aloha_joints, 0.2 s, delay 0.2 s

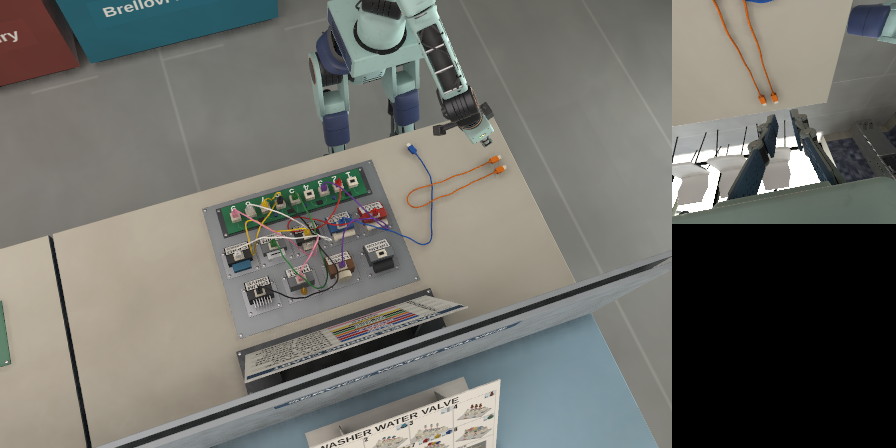R joints 36 26 45 120 16 42 -104, 416 146 158, -6 48 -88, -99 -13 0, 24. Torso joints 391. Base. Camera 1027 -538 1550, -34 15 -93, 34 94 3
[0.630, 0.461, 0.779, 2.103, 0.275, 0.737, -1.808, 0.17, 0.391, 0.000, 0.000, 0.000]

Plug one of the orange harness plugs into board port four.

[0.612, 0.813, 0.797, 2.077, 0.317, 0.540, -1.968, 0.17, 0.391, 0.000, 0.000, 0.000]
